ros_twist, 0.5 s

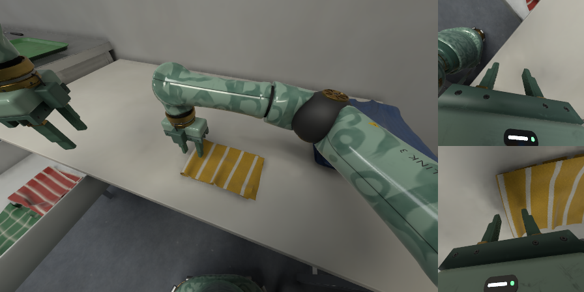R 506 83 835, -3 -6 -100, -34 -94 7, 44. L 459 334 956, 0 0 -100, 99 17 0, 50. Base. Head 0 50. Camera 224 0 1196, 64 0 -77, 0 -100 0

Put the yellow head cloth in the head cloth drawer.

right_twist: {linear: {x: 0.000, y: 0.000, z: -0.018}, angular: {x: 0.00, y: 0.00, z: 0.00}}
right_gripper: {position: 0.044}
left_twist: {linear: {x: 0.000, y: 0.000, z: 0.000}, angular: {x: 0.00, y: 0.00, z: 0.00}}
left_gripper: {position: 0.050}
cmd_vel: {linear: {x: 0.000, y: 0.000}, angular: {z: 0.000}}
head: {pan: 0.00, tilt: 0.00}
